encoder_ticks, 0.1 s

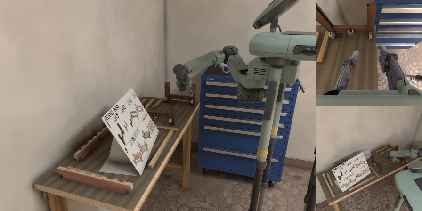R joints 58 112 -89 125 -98 112 139, 651 -119 152, 16 -66 -73, -97 -23 -1, 54. Torso joints 619. Base. Camera -53 1269 660, 52 -77 -36, -83 -55 -2
2712,3322,1039,3470,930,3321,3635,54,619,0,0,2048

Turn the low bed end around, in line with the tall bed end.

2632,3352,1040,3439,1017,3306,3688,54,618,0,0,2048
